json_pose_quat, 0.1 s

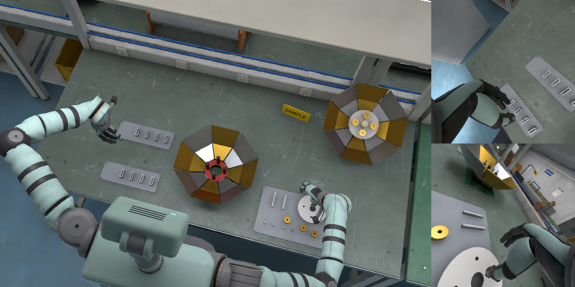R 445 -407 64, 2 3 -100, 70 71 4, 51, tips 12 7 105, 18 71 105, 3 71 105. L 429 320 217, -1 -59 -80, 15 -80 59, 16, tips 13 -25 105, 20 -54 105, 6 -54 106. Base. Camera -142 -235 1718, 39 12 -91, 27 -96 -1
{"right": {"position": [0.445, -0.407, 0.064], "rotation": [0.006, 0.380, 0.925, 0.018], "gripper": 0.051, "thumb": [0.012, 0.007, 0.105], "index": [0.018, 0.071, 0.105], "middle": [0.003, 0.071, 0.105]}, "left": {"position": [0.429, 0.320, 0.217], "rotation": [0.311, 0.947, 0.070, -0.029], "gripper": 0.016, "thumb": [0.013, -0.025, 0.105], "index": [0.020, -0.054, 0.105], "middle": [0.006, -0.054, 0.106]}, "base": [0.000, 0.000, 0.000]}

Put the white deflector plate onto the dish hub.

{"right": {"position": [0.445, -0.413, 0.059], "rotation": [0.005, 0.380, 0.925, 0.018], "gripper": 0.052, "index": [0.018, 0.072, 0.105], "middle": [0.003, 0.072, 0.105]}, "left": {"gripper": 0.017, "index": [0.020, -0.053, 0.105]}}
